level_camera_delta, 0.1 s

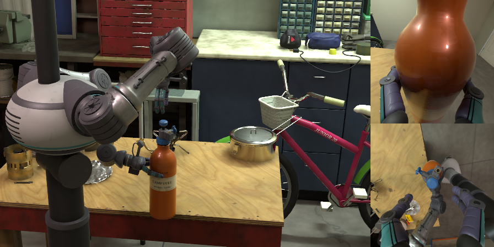R -58 528 1500, 0 100 -1, -21 0 -98, 58, tips 0 -35 96, 8 34 97, -8 34 97. L -60 728 1499, 97 21 -12, -12 -1 -99, 74, tips 0 43 96, 8 -42 97, -8 -42 97. Camera 892, 0 36 93, 100 -1 0

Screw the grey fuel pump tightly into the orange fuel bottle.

R500500500500500500501t500499500i500500500m500500500 L500499500500500500485t500465498i500527500m500527500
